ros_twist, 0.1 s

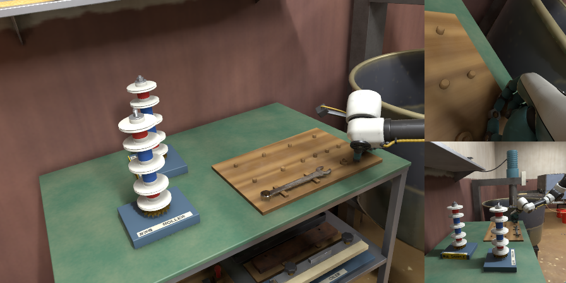R 313 -558 8, 0 0 -100, -8 -100 0, 5, tips 18 32 106, 18 60 108, 7 44 67, -10 40 59, -21 40 54. Base. Camera 245 372 544, 44 -77 -46, -89 -45 -10

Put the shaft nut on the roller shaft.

twist: {linear: {x: 0.000, y: 0.000, z: 0.000}, angular: {x: 0.00, y: 0.00, z: 0.00}}
gripper: {position: 0.000}
thumb: {thumb_x: 0.000, thumb_y: 0.000, thumb_z: 0.000}
index: {index_x: 0.000, index_y: 0.000, index_z: 0.000}
middle: {middle_x: 0.000, middle_y: 0.000, middle_z: 0.000}
ring: {ring_x: 0.000, ring_y: 0.000, ring_z: 0.000}
little: {little_x: 0.000, little_y: 0.000, little_z: 0.000}
cmd_vel: {linear: {x: 0.000, y: 0.000}, angular: {z: 0.00}}
